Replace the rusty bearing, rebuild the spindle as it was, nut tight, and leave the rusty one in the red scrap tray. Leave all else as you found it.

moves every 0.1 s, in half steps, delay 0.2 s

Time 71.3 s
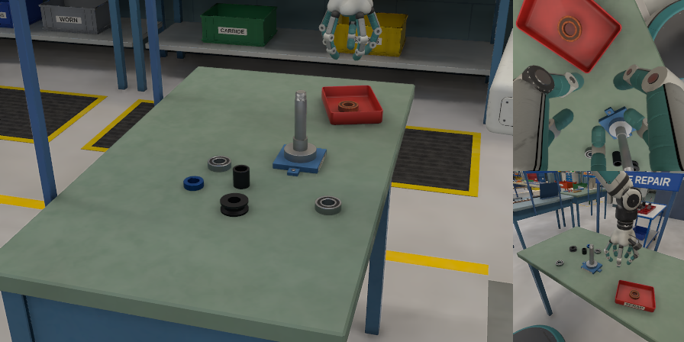C528 R546627650500600501475501403064t500460647i538488646m524532646r477532647l462488646e588501582

R481482396
R481490396
R483494394
R483500394
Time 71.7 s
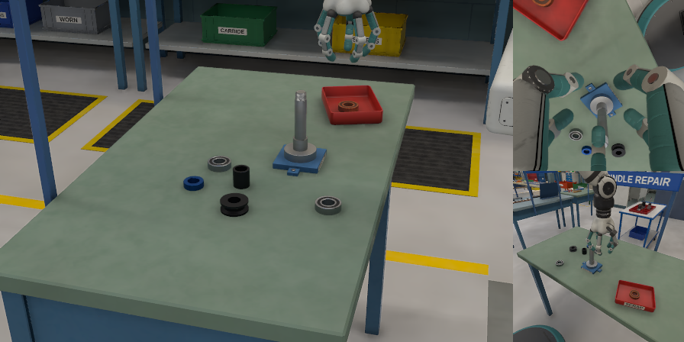C528 R542621627500600501475501403064t500460647i538488646m524532646r477532647l462488646e589490568

R481508396
R481516396
R483522397
R482528401
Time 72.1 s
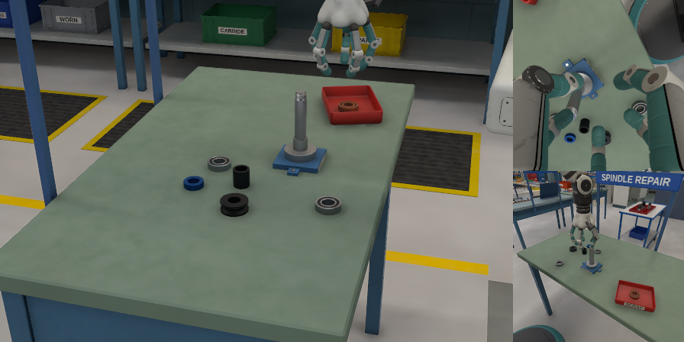C528 R537622603500600501475501403064t500460647i538488646m524532646r477532647l462488646e589485557

R483536404
R485546408
R487554412
R487566419
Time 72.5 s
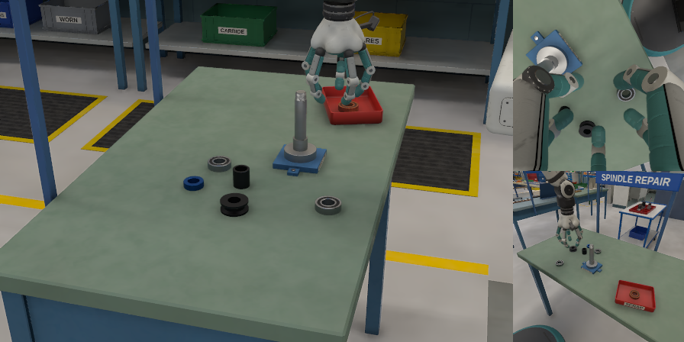C528 R533629581500600501475501403064t500460647i538488646m524532646r477532647l462488646e585484549

R488574429
R492584441
R494588452
R497582469
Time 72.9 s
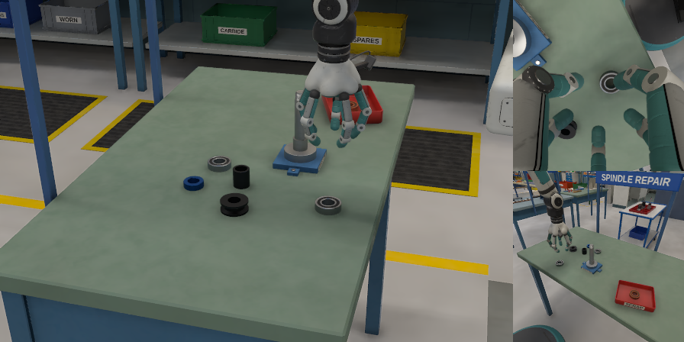C528 R529643563501600501475501403064t500460647i538488646m524532646r477532647l462488646e573490546

R500572486
R502550494
R501528498
R504512501
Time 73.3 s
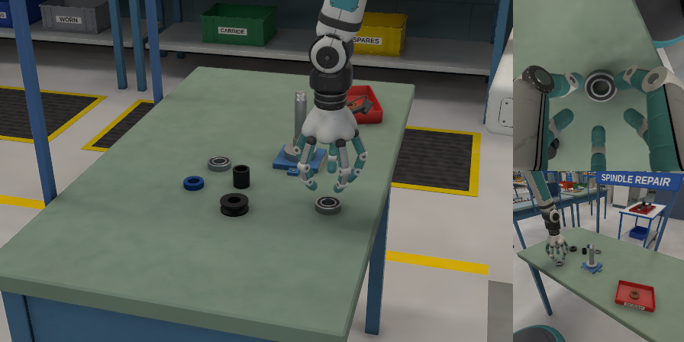C528 R528662555501600500475500403064t500460647i538488646m524532646r477532647l462488646e559503546

hold
hold
hold
R502498501
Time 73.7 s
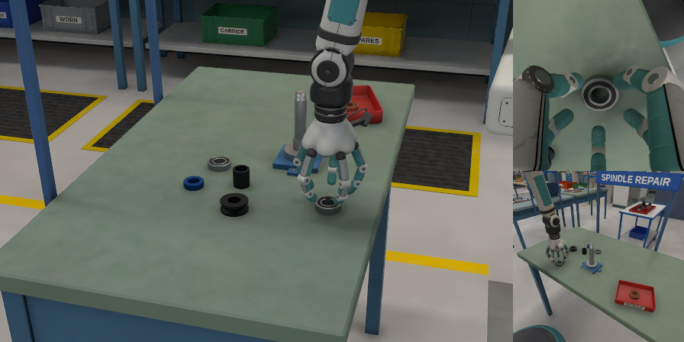C528 R528666555500600500475500403064t500460647i538488646m524532646r477532647l462488646e556506546

hold
R502498504
hold
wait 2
R504510498
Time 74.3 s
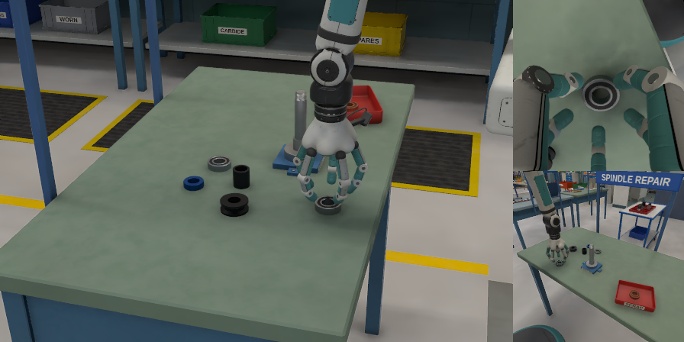C528 R528666555500600500475500403064t500460647i538488646m524532646r477532647l462488646e556506547

R505520496
R504526498
R503528499t500503500i499500501m499500501r502498500l501500501
R502522501t500506500i496501501m497497501r503495500l504501501
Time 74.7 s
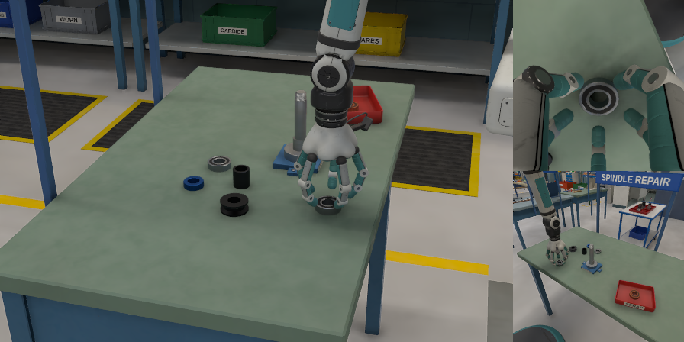C528 R528669554500600500475500403064t500460647i538488646m524532646r477532647l462488646e555508547

R502512501i493502500m495494500l507502500
Rt500506500i493502500m497495500r503495500l505502500
Rt500506500i494502500m497495500r504495500l506502500
Ri495502500m497496500l505502500
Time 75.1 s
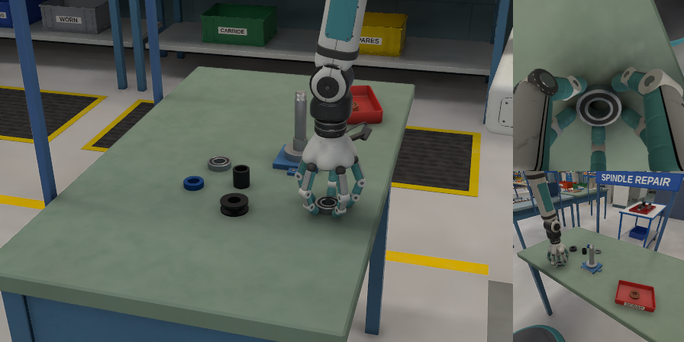C528 R528674554500600500475500403056t500465647i535488647m522530647r479529647l465489647e552512548

Rt500506498i492503497m495493497r505493497l508502497
Rt500516492i479507489m487482489r513482488l520506489
R502486501t500521489i472509484m483477484r518476483l527509485
R502466501t500517491i476508487m486480488r515479487l522508488
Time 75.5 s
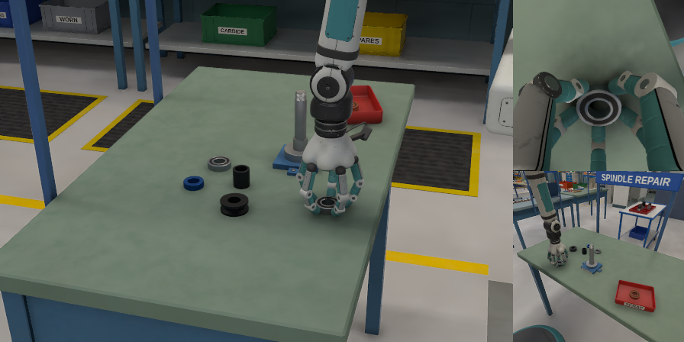C528 R528674554500600500475500403047t500469647i530490647m519526647r481525647l470490647e552512548

R503444502t500518491i476508487m485479487r515479487l523508488
R504426505t500519490i474509486m484478486r516477485l525509487
R500410514t500521489i472510484m483476484r518475483l527510485
R498400525t500522488i471510483m483475483l528510484
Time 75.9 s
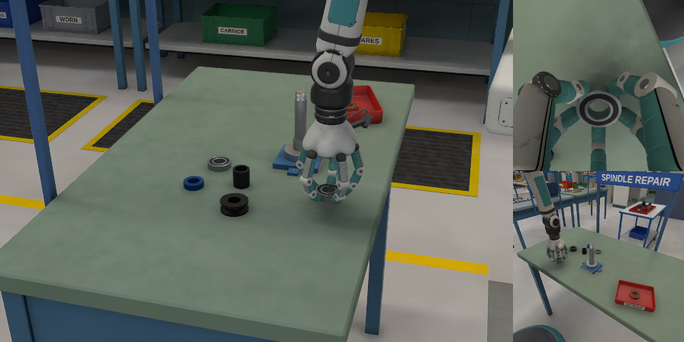C528 R528667554500600500475500403045t500470646i529490646m518525646r482525646l471490646e556506546

R493400539r518474482
R490408554m482474483
R487420569t500522488i470510482m482474482r519473481l529510483
R484432581i470511482m482473482
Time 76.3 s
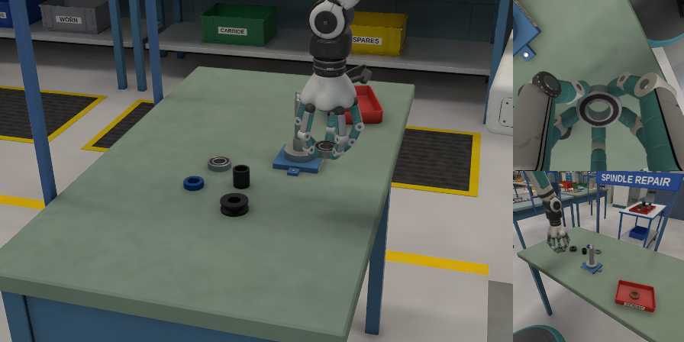C528 R527644561500600500475500403044t500471646i529490646m518525646r482525646l472491645e570492545

R482448591l529511483
R483462597t500523488
R482476601
R482490601
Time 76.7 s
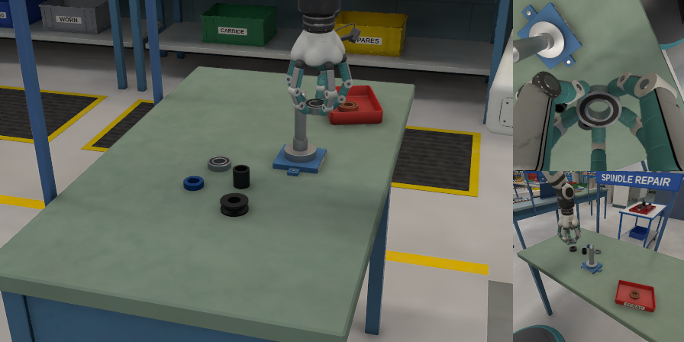C528 R523631577500600500475500403044t500471646i529490646m518525646r482525646l472491645e578487549

R483502590
R486508575
R492508550
R497508529
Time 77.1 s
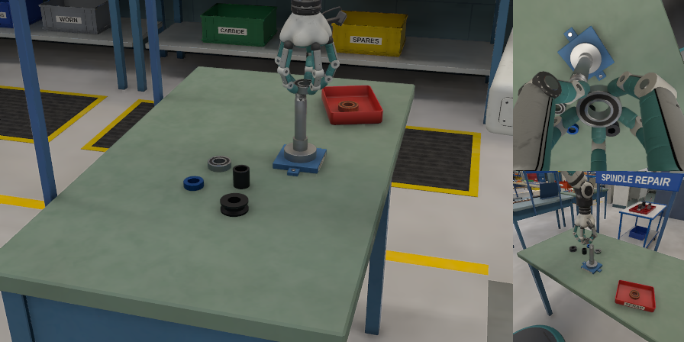C528 R518629601500600499475500403044t500471646i529490646m518525646r482525646l472491645e577492559

R499504512
hold
hold
hold
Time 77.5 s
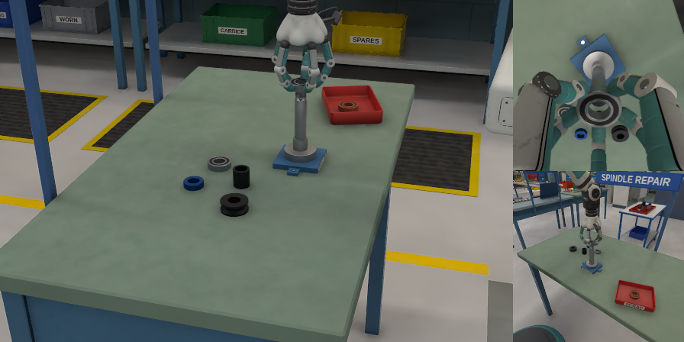C528 R517631607500600500475500403044t500471646i529490646m518525646r482525646l472491645e575496563

hold
hold
Rt500522488m483473482r518472481l528511483
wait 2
R501504498
R503512499
R503518499
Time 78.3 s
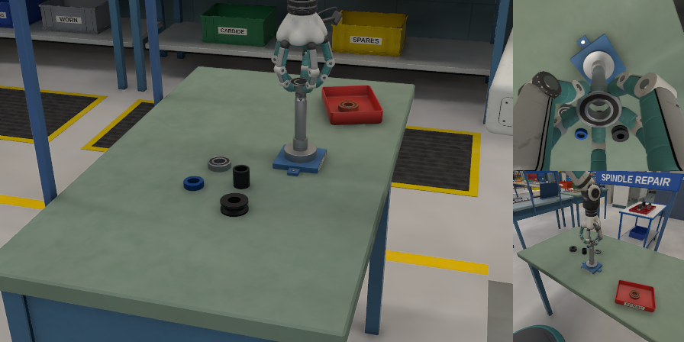C528 R517631607500600500475500403044t500471646i529490646m518525646r482525646l472491645e575496563

R503524499
R503540499
R503556499
R503564499t500523488i470512481m482472481r518471480
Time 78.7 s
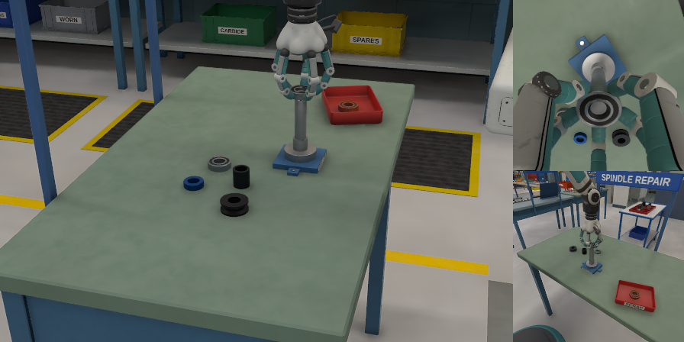C528 R517636606500600500475500403044t500471646i529490646m518525646r482525646l472491645e573498564

R503564499
R504562498i469512481r519471480l529512483
R504554498
R504540498t500524487i468512480m482471480r519470479l530512482
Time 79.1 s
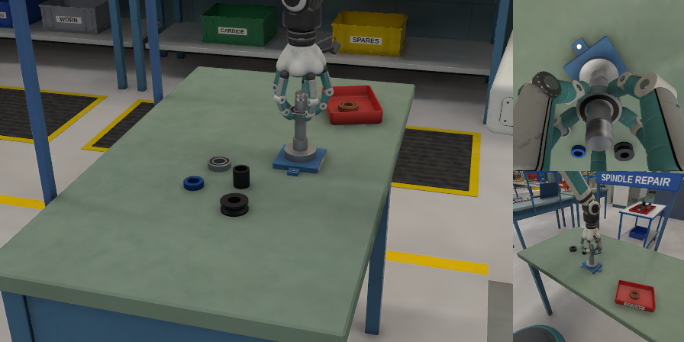C528 R517647607500600500475500403044t500471646i529491645m518525646r482525646l472491645e568505568

R503526499
R503516499
R504516498
R504522498
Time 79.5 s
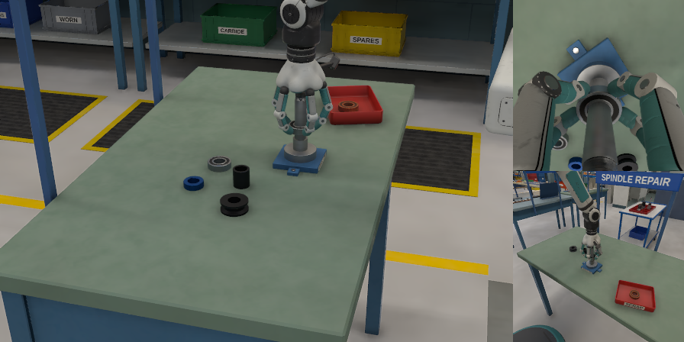C528 R517655607500600500475500403044t500471646i529491645m518525646r482525646l472491645e565510570

R503522499
R504516498
R504512498
hold
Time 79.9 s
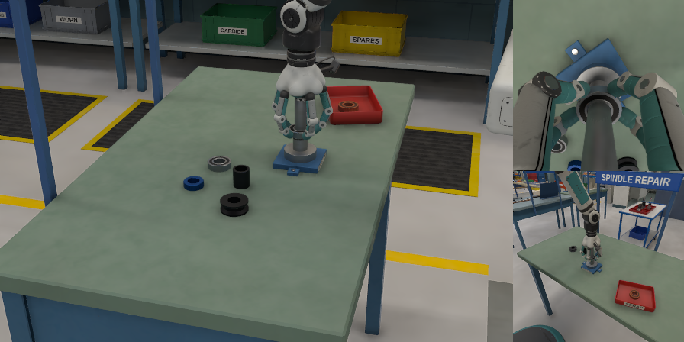C528 R517658607500600500475500403044t500471646i529491645m518525645r482525646l472491645e564512571

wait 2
R504510498t500518491i475510487m486477487r515476486l523510488
R504506498t500506498i491504497m495492497r505491497l508504497
R503502499t500499500i500500501m500500501r500500501l500500501
Ri501500500m500501500r500501500l499500500
R503502499
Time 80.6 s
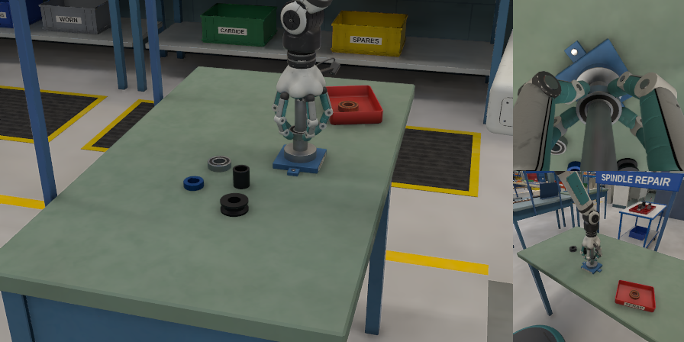C528 R517658606500600500475500403044t500471646i529490645m518525646r482525646l471491645e564512571

R503500499t500500499i500500499m500500499r500500499l500500499
Rt500498499i502499499m502501499r499501499l498500499
R503496499t500492500i507498500m505505500r496505500l493498500
R503494499t500491501i508498500m505506500r495506500l492497500
R503482499t500494501i505499501m503504501r496505500l495498501
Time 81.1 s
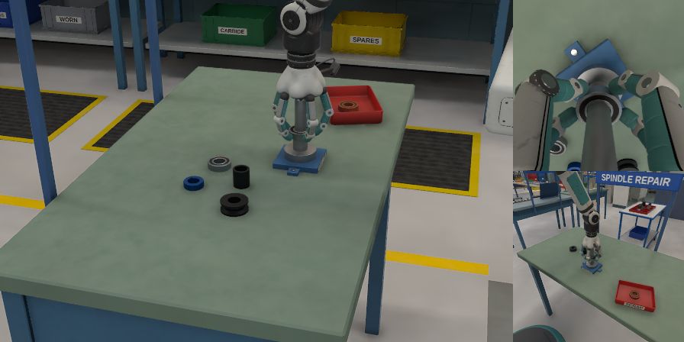C528 R517659606500600500475500403050t500468645i531489646m519527646r481527646l469490646e564512571

R503468499
R503442499r500500501
R503418499t500501500i499500500m499499500r501499500
R501404498t500504500i496501500m497496500r503497500l504501500
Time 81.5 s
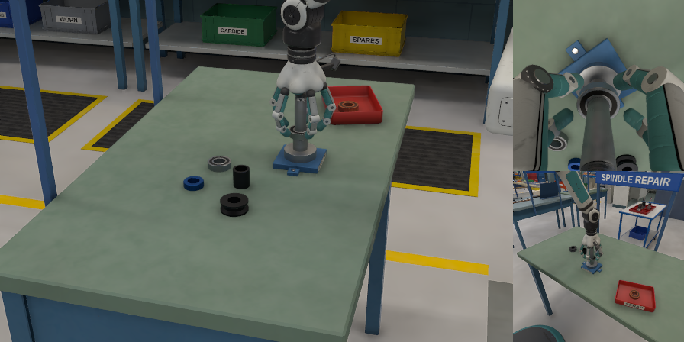C528 R517656606500600500475500403064t500460646i538488646m524532646r476532646l462488646e565509570

R498404496i495501500r503496500l504502500
R479418481t500504500i496501500m497496500r503496500l504502500
R459438465t500504500i496502500m497497500r503496500l504502500
R440470450t500504499i494502498m496495498r503495498l506502498
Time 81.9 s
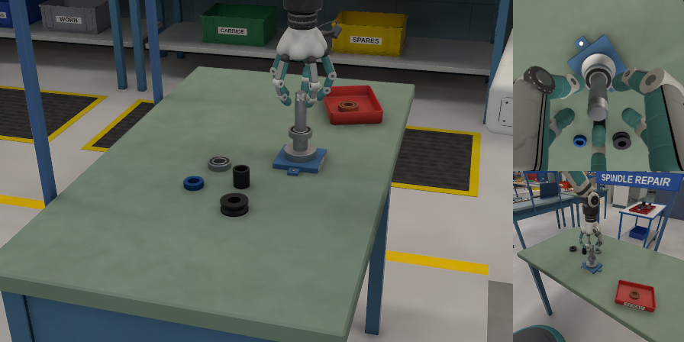C528 R517635606500600500475500403058t500463646i535488647m522530647r478531646l465488646e573498564

R429498440t500514495i480507492m488483492r512484492l520506492
R429520437t500501500i499500500m500500501r500499500l501500500
R432536440t500506498i492503497m495493497r505493497l508502497
R441552445t500494503i509497504m506508504r495507504l491497504
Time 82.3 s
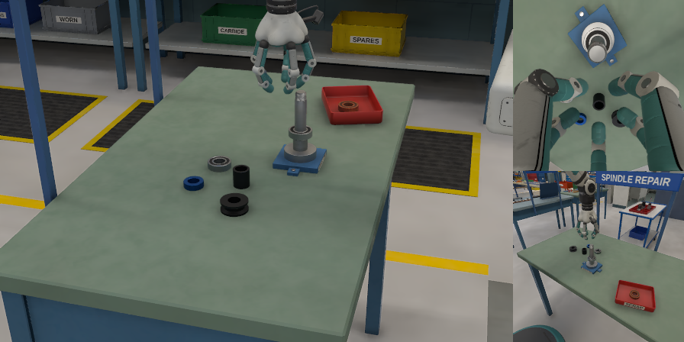C528 R504628596500600500475500403042t500470645i527491644m516523644r483523644l473491644e570497557

R449566454
R460576466t500495502
R472582474r498503501
R482576483
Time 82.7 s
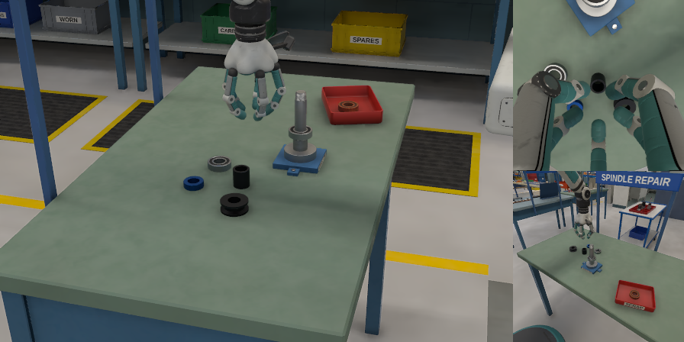C528 R490639583501600500475500403042t500470646i527491645m517523646r483523645l472491645e558506554

R493564493
R499544497
R503526499
R502510501
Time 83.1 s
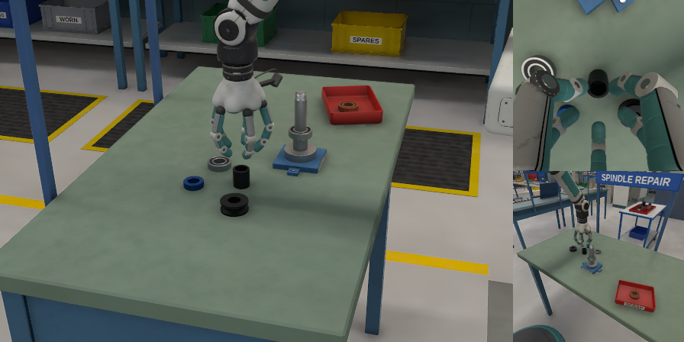C528 R485656579501600500475500403048t500468646i530490646m519526647r481526646l469490646e550518554

hold
hold
hold
hold
hold
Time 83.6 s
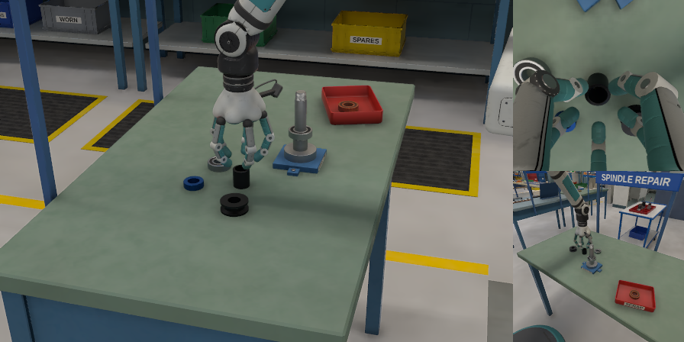C528 R485660579500600500475500403048t500468646i530490646m519526647r481526646l469490646e549521555

R503498502
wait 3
R502506501
R502514501
R502522501
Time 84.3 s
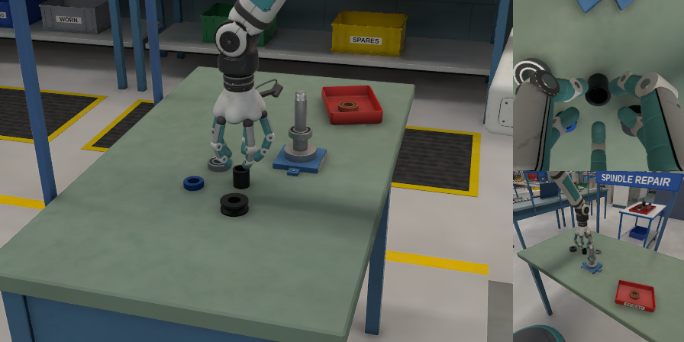C528 R485660579500600500475500403048t500468646i530490646m519526647r481526646l469490646e549521555

R502524501
R504526501
R503524502t500501500i499500500m499498500r501499500l501500500
R502516501t500505500i495501500m497496500r503496500l504501500
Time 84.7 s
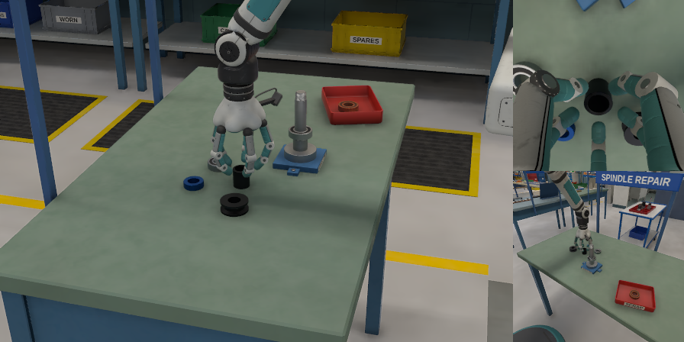C528 R485665579500600500475500403048t500468646i530490646m519526647r481526646l469490646e547524556

R503508499t500508500i492503500m495493500r505493500l508503500
Rt500510500i491503500m497496500r506492500l510503500
Rt500505500i495502500m497495500r503496500l504502500
R502498501i496501500m497496500r502496500l504502500
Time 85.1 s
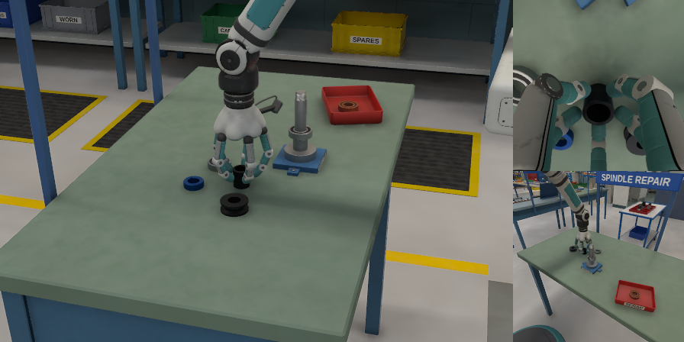C528 R485669579500600500475500403037t500474647i525492647m516522647r484522647l474491647e546527556

Rt500509495i487504493m491488493r508488493l512504493
R502496501t500517490i476508485m485480485r515479485l524507486
R502486501
R503470502i479507487m487483487r514482486l521506487
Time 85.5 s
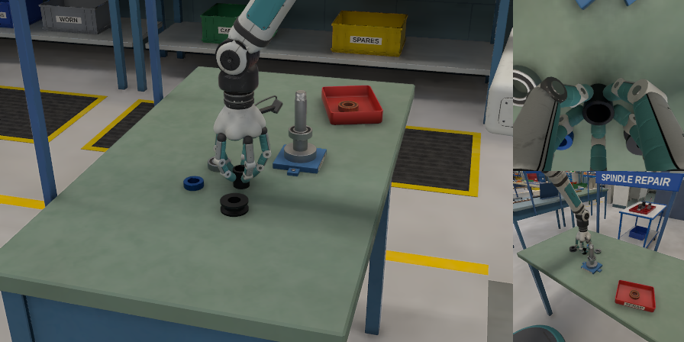C528 R485669579500600500475500403030t500477646i521493646m514518647r486519647l478493646e546527556

R504452501t500516491i478507486m486482486r515481485l522507486
R504438501t500517491i477507486m486481486r516480485l523507486
R507420504t500520488i473508481m483478482r518477481l527508482
R512406511t500523485i469510477m480475478r520474477l531509478
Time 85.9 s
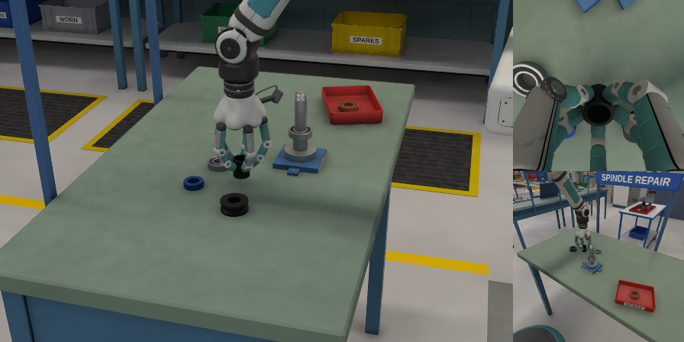C528 R485662579500600500475500403028t500478646i521493646m513517646r487518646l479493645e548523555

R520402516t500526483i466511474m479473475r522471474l533510475
R529406522m478472474r522471473l534510474
R536414532t500526483i465510473m478471473r523470471l535510473
R545422540i465510472m477471472
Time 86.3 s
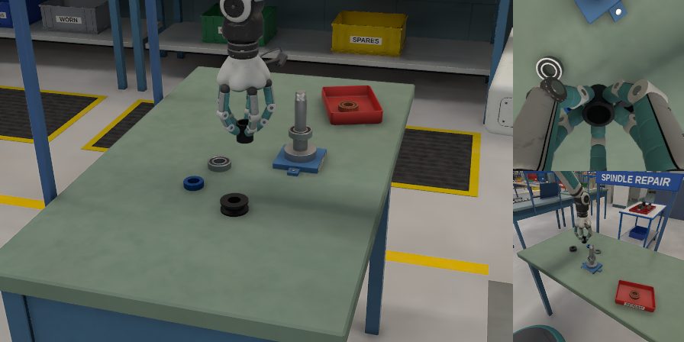C528 R488644581500600500475500403028t500478645i520494645m513517646r487518646l479493645e555510554

R557436548t500527482
R567450555
R572470558
R572486558
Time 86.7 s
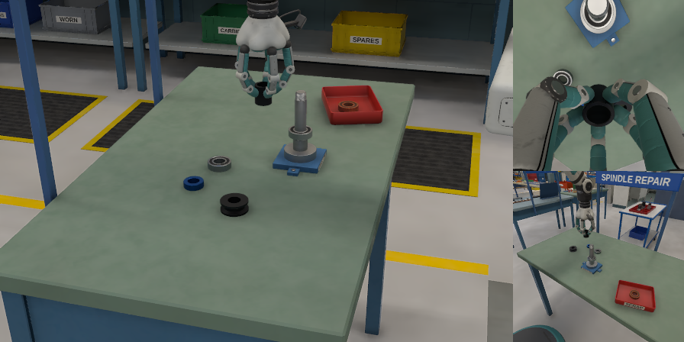C528 R499626591500600500475500403028t500478645i520494645m513517645r487518645l479493645e567498555

R563500553
R551508542i464510472r524469470l536510472
R534510528
R520508516
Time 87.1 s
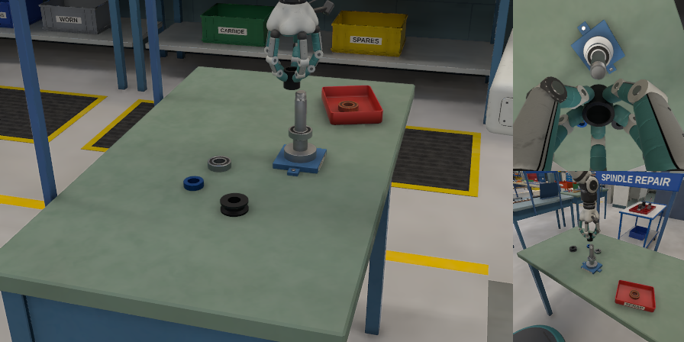C528 R514624603500600500475500403028t500478645i520494645m513517645r487518645l479493645e575493559

hold
R504498501
hold
hold
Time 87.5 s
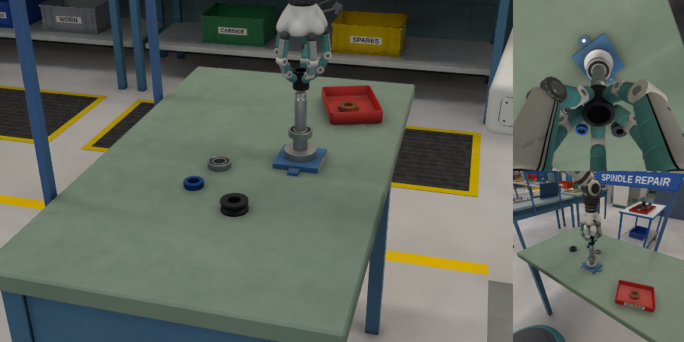C528 R517626606500600500475500403028t500478645i520494645m513517645r487518645l479493645e577494561

hold
hold
R501498498
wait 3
R503504499
R503512499
R503520499
R503528499
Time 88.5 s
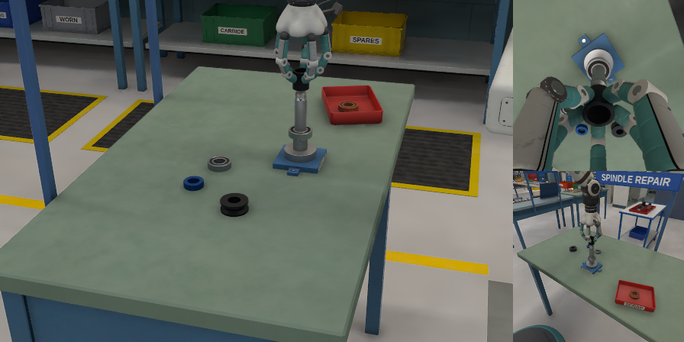C528 R517627606500600500475500403028t500478645i520494645m513517645r487518645l479493645e576494562

R503544499
R503556499
R503564499
R501564498
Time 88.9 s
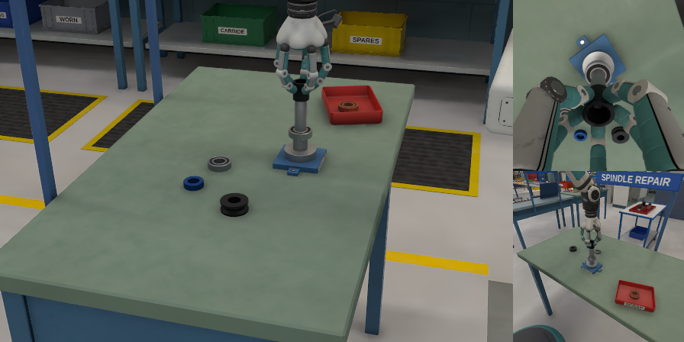C528 R517634606500600500475500403028t500478645i520494645m513517645r487518645l479493645e573497564

R501552498
R503536499i464509472r525470470l536509473
R503524499
R503516499
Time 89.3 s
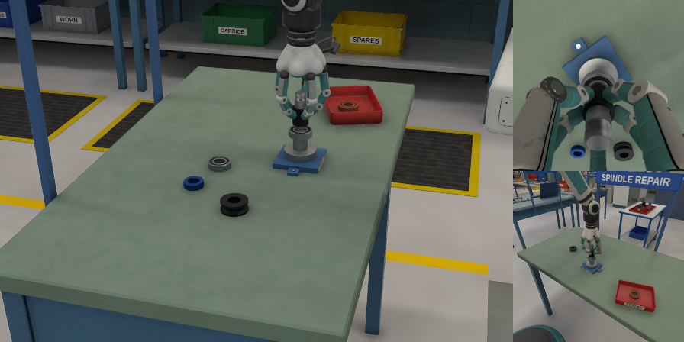C528 R517647606500600500475500403028t500478645i520494645m513517645r487517645l479493645e568505568

R503520499
R503522499
R503516499t500528481i463509471m476471472r525470469l536510472
Ri463512470m476469470r523468470l536512470
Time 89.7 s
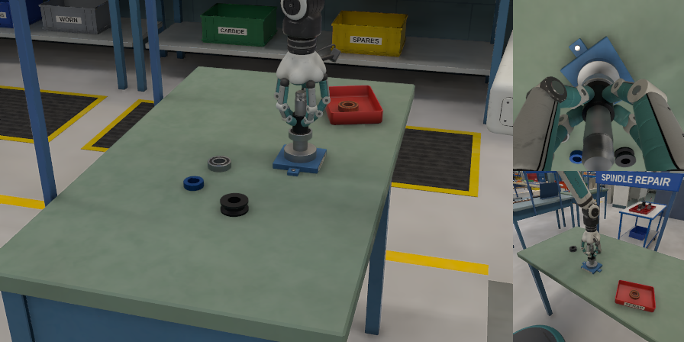C528 R517651606500600500475500403027t500478645i520493645m513517645r487518645l479493645e566507569

hold
Rt500528481i463512469m476469469r524468469l537512470
Rt500522486i470510478m481474478r519474478l530509479
R503508499t500508496i488504494m493490494r507490494l511503494
R503500499t500499500i500500501m500500501r500500501l500500501
R503500499m500501500r499500500l499500500
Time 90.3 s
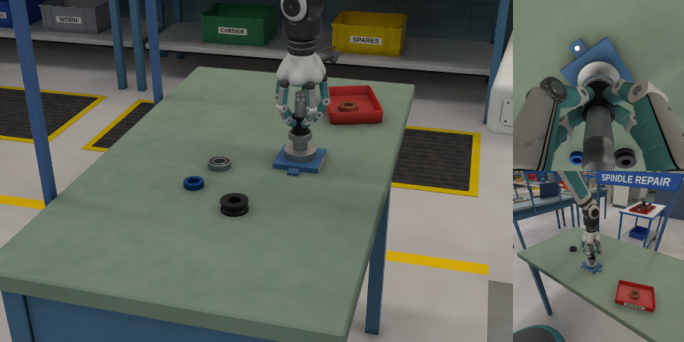C528 R517652606500600500475500403028t500478645i520494645m514517645r487518645l479494645e566508569

R503500499i500500499
Rt500500499i500500499m500500499r500500499l500500499
Rt500497500i502499499m501501499r499502499l498499499
R503496499t500492500i507497500m504506500r496506500l493497500
R503494499t500487501i512495500m507511500r493511500l487495501
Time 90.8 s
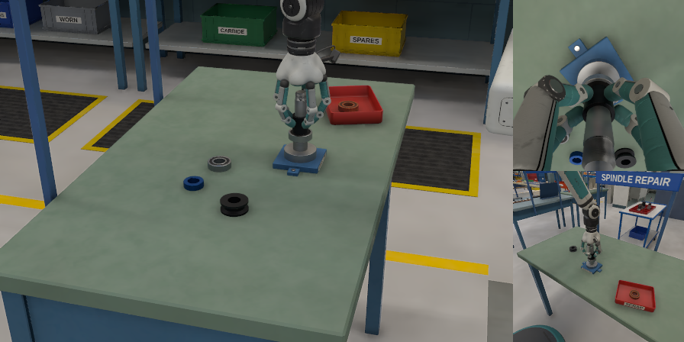C528 R517652606500600500475500403032t500476645i523493646m515519646r485519646l477493645e566507569

R503484499t500487501i513495501m508512501r492511501l486495501
R503468499l491497501
R503442499m503504501r497504501
R501420498
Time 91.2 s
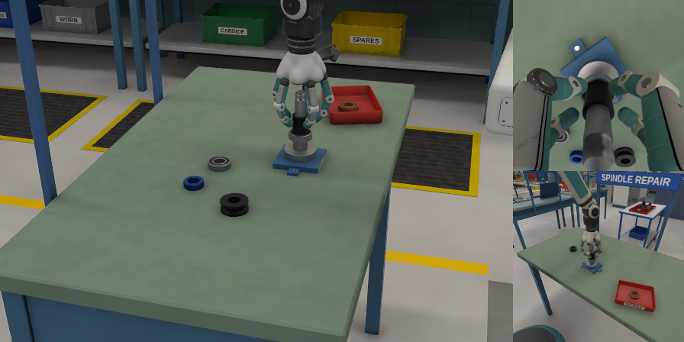C528 R517650606500600500475500403054t500464646i533489646m521528646r479528646l467489646e567506569

R489412498
R471418497i501500500
R440446493
R416480489
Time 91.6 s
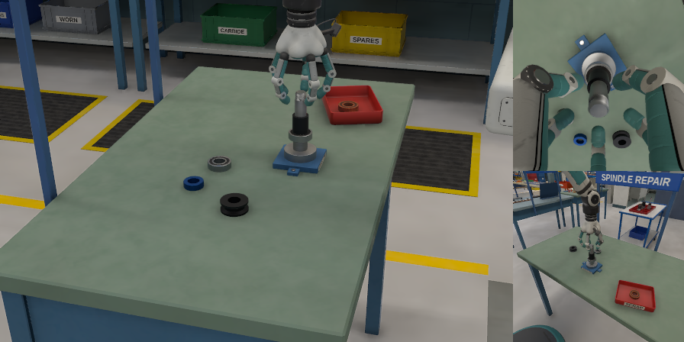C528 R516634606500600500475500403063t500460646i537488646m524532647r476532647l463488646e573498564

R405508487
R407524488
R415540490
R422552491
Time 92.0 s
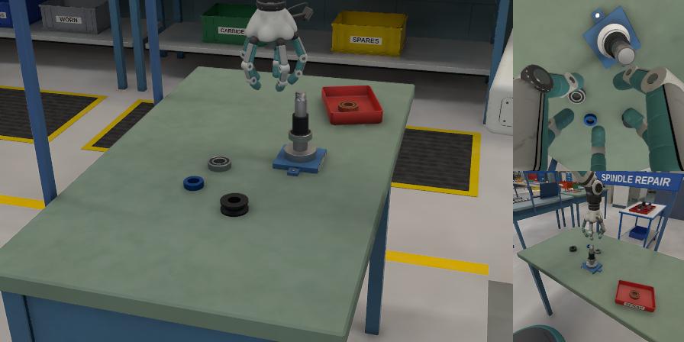C528 R502628604500600500475500403064t500460646i538488646m524532647r476532647l463488646e566502562

R434566491
R444576493
R457586495
R471588497
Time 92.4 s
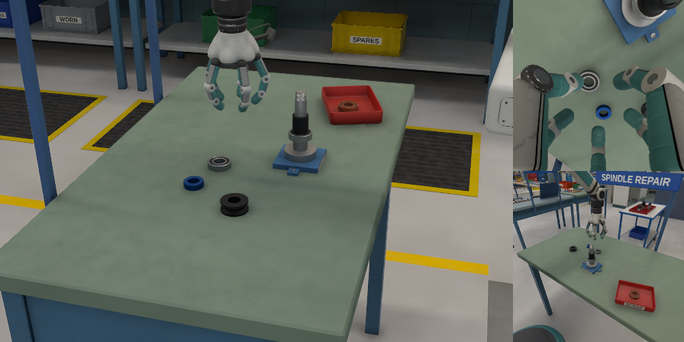C528 R481640602501600500475500403064t500460646i538488646m524532647r476532647l463488646e554518563

R484580499
R491564499
R498544499
R503526499
